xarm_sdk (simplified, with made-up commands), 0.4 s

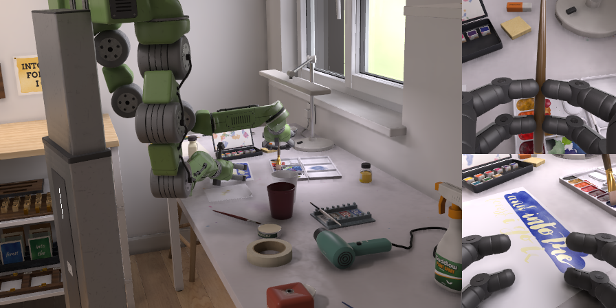R 453 139 21, 77 52 -37, 55 -83 0, 46, tips 18 -31 131, 18 31 131, -18 31 131, -18 -31 131. L 661 156 82, 49 62 -61, 79 -61 0, 1, tips 19 9 130, 18 -8 131, -18 -9 130, -18 10 130. Base. Camera -527 -1574 649, 48 84 -27, 86 -51 -5
right.set_servo_cartesian([453.5, 138.8, 20.9, 179.8, -68.6, 33.9])
right.set_gripper_position(309)
right.move_thumb(18.3, -31.1, 130.7)
right.move_index(18.4, 30.7, 130.8)
right.move_middle(-18.4, 30.9, 130.6)
right.move_ring(-18.4, -30.9, 130.6)
left.set_servo_cartesian([660.9, 155.9, 82.3, 179.9, -52.2, 52.2])
left.set_gripper_position(9)
left.move_thumb(18.6, 9.2, 130.3)
left.move_index(18.4, -8.2, 130.8)
left.move_middle(-18.4, -9.0, 129.6)
left.move_ring(-18.4, 10.1, 129.7)
base.move(0.0, 0.0, 0.0)

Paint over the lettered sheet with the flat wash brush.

right.set_servo_cartesian([453.3, 135.8, 6.5, 179.7, -68.1, 33.7])
right.set_gripper_position(310)
right.move_thumb(18.3, -31.3, 130.2)
right.move_index(18.4, 31.0, 130.9)
right.move_middle(-18.4, 38.8, 133.5)
right.move_ring(-18.4, -44.8, 134.5)
left.set_servo_cartesian([663.1, 156.0, 80.3, 180.0, -52.1, 52.2])
left.set_gripper_position(0)
left.move_thumb(18.5, -8.9, 117.2)
left.move_index(18.4, 19.8, 108.7)
left.move_middle(-18.4, 20.0, 103.7)
left.move_ring(-18.4, -19.8, 105.6)
base.move(-0.2, -0.2, 0.0)
